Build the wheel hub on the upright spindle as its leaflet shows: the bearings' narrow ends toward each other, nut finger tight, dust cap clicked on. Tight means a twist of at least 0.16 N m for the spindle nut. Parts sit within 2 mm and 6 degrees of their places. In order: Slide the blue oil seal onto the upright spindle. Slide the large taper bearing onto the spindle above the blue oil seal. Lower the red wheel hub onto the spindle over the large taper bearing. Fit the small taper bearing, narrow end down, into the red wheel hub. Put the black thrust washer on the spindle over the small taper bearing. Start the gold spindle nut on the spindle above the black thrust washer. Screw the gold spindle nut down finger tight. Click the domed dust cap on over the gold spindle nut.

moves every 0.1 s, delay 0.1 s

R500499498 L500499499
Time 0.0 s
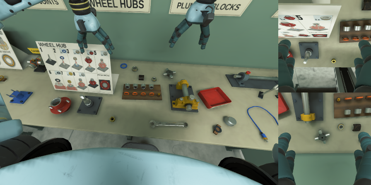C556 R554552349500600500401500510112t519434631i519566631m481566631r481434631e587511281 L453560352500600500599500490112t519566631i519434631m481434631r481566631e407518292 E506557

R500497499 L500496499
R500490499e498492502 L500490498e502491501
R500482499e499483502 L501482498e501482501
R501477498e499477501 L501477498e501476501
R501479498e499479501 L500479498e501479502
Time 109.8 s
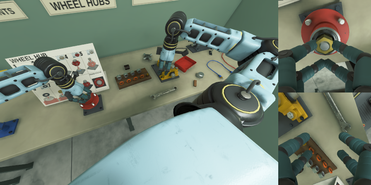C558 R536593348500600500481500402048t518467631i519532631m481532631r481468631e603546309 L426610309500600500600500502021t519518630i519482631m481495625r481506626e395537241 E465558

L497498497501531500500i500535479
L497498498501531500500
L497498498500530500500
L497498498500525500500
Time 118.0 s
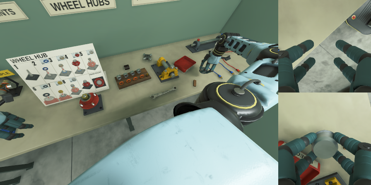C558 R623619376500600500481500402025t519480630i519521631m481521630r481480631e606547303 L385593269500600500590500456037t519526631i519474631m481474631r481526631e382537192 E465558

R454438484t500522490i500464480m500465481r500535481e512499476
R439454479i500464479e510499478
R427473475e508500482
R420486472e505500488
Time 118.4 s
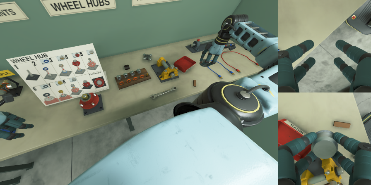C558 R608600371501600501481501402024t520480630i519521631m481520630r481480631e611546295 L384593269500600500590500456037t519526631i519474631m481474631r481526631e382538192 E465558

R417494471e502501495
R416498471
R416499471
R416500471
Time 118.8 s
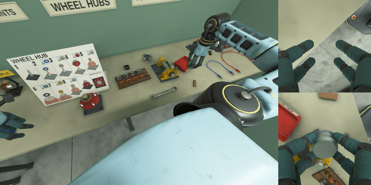C558 R583598363501600501481501402024t520480630i519521631m481520630r481480631e612546292 L385593269500600500590500456037t519526631i519474631m481474631r481526631e382537192 E465558

R416500471
R416500471 L500500499
R415500471
R415500470
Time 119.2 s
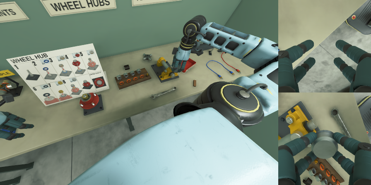C558 R556598355501600501481501402024t520480630i519521631m481520630r481480631e609546298 L385593269500600500590500456037t519526631i519474631m481474631r481526631e382537192 E465558

R415500470t498521491i501464480m501466481r501535480
R416500470
R416500470e451501551 Le500501501
R416500470
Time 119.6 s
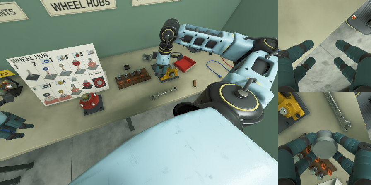C558 R529598346501600501481501402025t519480630i519521631m481520630r481480630e600546313 L385593269500600500590500456037t519526631i519474631m481474631r481526631e382537192 E465558

R417500471
R417500471
R416500471
R416500470i501464480m501466481r501535480e418498529 Le500499501
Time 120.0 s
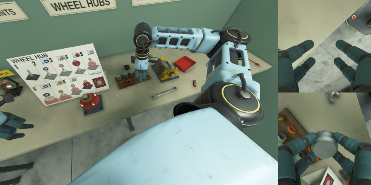C558 R502598338501600500481501402025t519480630i519521631m481520630r481480630e581546328 L385593269500600500590500456037t519526631i519474631m481474631r481526631e383538192 E465558

R416500470i501464480m501466481r501535480
R417499470i501464480m501466481r501535480
R417500470i501464480m501466481r501535480
R417500470i501464480m501466481r501535480
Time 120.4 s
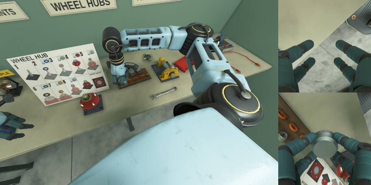C558 R476598330501600500481500402025t519480630i519521631m481520630r481480630e555546337 L385593269500600500590500456037t519526631i519474631m481474631r481526631e383538192 E465558

R417500470i501464480m501466481r501535480
R417500471i501464480m501466481r501535480
R419501471i502464480m502466481r502535480
R423502472i502464480m502466481r502535480
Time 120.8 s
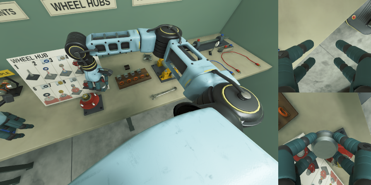C558 R449598321501600500481500402025t519480630i519521631m481520630r481480630e528546334 L385593269500600500590500456037t519526631i519474631m481474631r481526631e383538192 E465558

R437504476i502464480m502466481r502535480
R452505482i502464480m502466481r502535480
R472504489i502464480m502466481r502535480
R487503494i502464480m502466481r502535480
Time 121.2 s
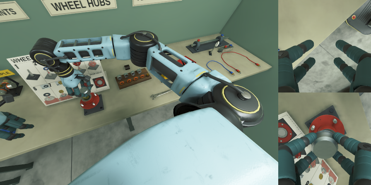C558 R429599315501600500481500402025t519480630i519521631m481520630r481480630e507546323 L385593269500600500590500456037t519526631i519474631m481474631r481526631e384538192 E465558

Ri502464479m502466480r502535480
Rt499516495i502471486m502473487r502528487
Rt499514496i502474488m502476489r502525489
Ri502474488m502476489r502525488
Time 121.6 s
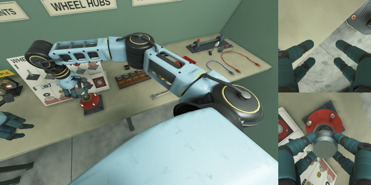C558 R427600314500600500481500402025t519479630i519521631m481520630r481480631e503546320 L385593269500600500590500456037t519526631i519474631m481474631r481526631e383537192 E465558

Rt499515495i502474488m502476489r502526488
Ri502474488m502476489r502526488
R503499501i502474488m502476489r502526488
Ri502474488m502476489r502526488
Ri502474488m502476489r502526488
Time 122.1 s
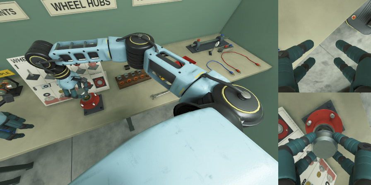C558 R427600314500600500481500402026t519479630i519521631m481520630r481479631e503546320 L385593269500600500590500456037t519526631i519474631m481474631r481526631e383538192 E465558

Ri502474488m502476489r502526488
Ri502474488m502476489r502526488
Ri502474488m502476489r502526488
Ri502474488m502476489r502526488
R502503500i502474488m502476489r502526488
R501510500i502474488m502476489r502526488
R501515500i502474488m502476489r502526488
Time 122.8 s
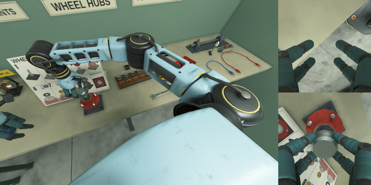C558 R427600314500600500481500402026t519479630i519521631m481520630r481479631e503546321 L385593269500600500590500456037t519526631i519474631m481474631r481526631e383538192 E465558

R501517500i502474488m502476489r502526488
R501516499i503474488m503476489r503526488
R502515499i503474488m503476489r503526488
R502513499i503474488m503476489r503526488
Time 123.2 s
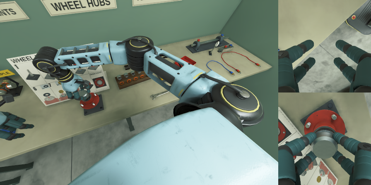C558 R427606314500600500481500402026t519479630i519521631m481520630r481479631e503549320 L385593269500600500590500456037t519526631i519474631m481474631r481526631e383538192 E465558

R502510500i503474488m503476489r503526488
R502508500i503474488m503476489r503526488
R502507500i503474488m503476489r503526488
R502507500i503474488m503476489r503526488
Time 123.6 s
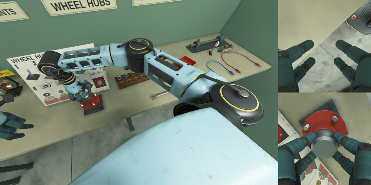C558 R427610314500600500481500402026t519479630i519521631m481520630r481479631e503551320 L385593269500600500590500456037t519526631i519474631m481474631r481526631e383538192 E465558

R502507500i503474488m503476489r503526488
R502509500t499517494i503471486m503473487r503530486
R502511500t499520492i503468483m503470485r503533483
R502511500t499523489i500465480m500466481r500536480
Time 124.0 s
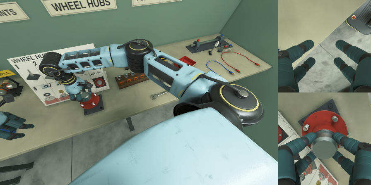C558 R426610314500600500481500402025t519479630i519520630m481520630r481479630e503551321 L385593269500600500590500456037t519526631i519474631m481474631r481526631e383538193 E465558

R502510500
R502510500i500465481m500467482r500535481
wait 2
R502506500
R502502500
R502499500
R502497500
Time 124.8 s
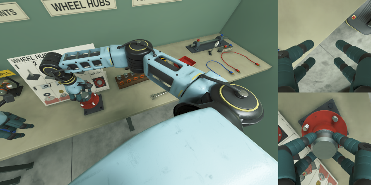C558 R426610315500600500482500402024t519479629i519520630m481520630r481479630e503551321 L385593269500600500590500456037t519526631i519474631m481474631r481526631e383538193 E465558

hold
hold
hold
Rt500512496i500481493m500482493r500519493
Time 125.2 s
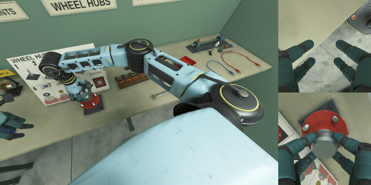C558 R427610314500600500482500402025t519479629i519521630m481520630r481479630e504551320 L385593269500600500590500456037t519526631i519474631m481474631r481526631e383537192 E465558

Rt500499500i500500499m500499500r500501500
Rt500498500i500502500m500502500r500498500
Rt500496500i500503500m500503500r500496500
Rt499494500i500506500m500506500r500493500
Rt499492501i500507500m500507500r500493500
Rt499495501m500507500
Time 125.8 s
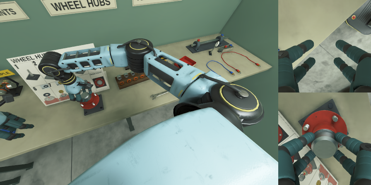C558 R427609314500600500481500402034t519475630i519525631m481524630r481475631e503551320 L385593269500600500590500456037t519526631i519474631m481474631r481526631e383537192 E465558

Rt500498501i500502500m500503500r500498500
R502493499
R502481499
R502464500
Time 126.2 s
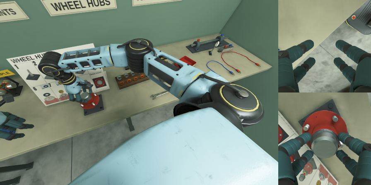C558 R427609314500600500481500402044t519470631i519530631m481530630r481470631e503551320 L385593269500600500590500456037t519526631i519474631m481474631r481526631e383538192 E465558

R501448500
R501442500
R501447499
R502461499
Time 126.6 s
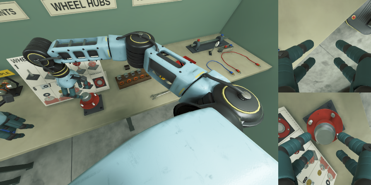C558 R427595314500600500481500402043t519470631i519530631m481530630r481470631e503544320 L385593269500600500590500456037t519526631i519474631m481474631r481526631e383537192 E465558

R502478499
hold
hold
hold
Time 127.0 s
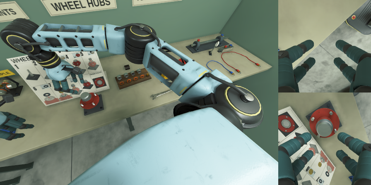C558 R427586314500600500481500402043t519470631i519530631m481530630r481470631e503540320 L385593269500600500590500456037t519526631i519474631m481474631r481526631e383538192 E465558

hold
hold
hold
hold
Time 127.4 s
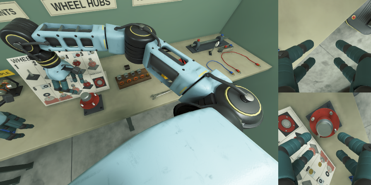C558 R427586314500600500481500402043t519470631i519530631m481530630r481470631e503540320 L385593269500600500590500456037t519526631i519474631m481474631r481526631e383538192 E465558

hold
hold
hold
hold
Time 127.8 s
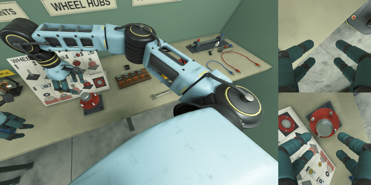C558 R427586314500600500481500402043t519470631i519530631m481530630r481470631e503540320 L385593269500600500590500456037t519526631i519474631m481474631r481526631e383538192 E465558

done
